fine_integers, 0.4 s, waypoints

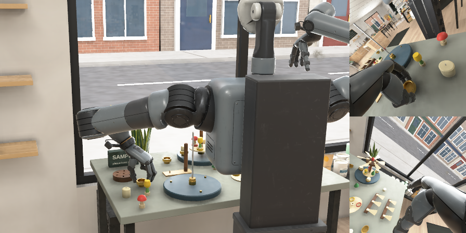R 492 -322 454, 0 0 -100, 100 0 0, 96, tips 17 -13 122, 29 106 123, 6 107 125, -18 107 121. L 492 294 25, 1 0 -100, 44 90 0, 31, tips 17 -22 123, 26 -71 124, 6 -70 124, -13 -40 61. Base. Camera -1096 447 670, 96 -17 -24, -17 -98 1
49245,-32225,45396,-22234,-22194,-11,9600,1685,-1268,12194,2906,10598,12349,560,10690,12459,-1797,10680,12108,49157,29422,2547,7069,30520,1,3133,1682,-2234,12333,2568,-7059,12444,560,-6974,12432,-1325,-4042,6053,0,0,0

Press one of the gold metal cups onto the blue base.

49241,-32237,45388,-22234,-22193,-14,9600,1683,-1259,12197,2905,10594,12350,560,10686,12460,-1797,10676,12109,49007,28875,4966,6935,30559,7,1627,1785,-3850,12025,2468,-6249,12305,560,-6067,12214,-1325,-4142,5754,4,0,-1
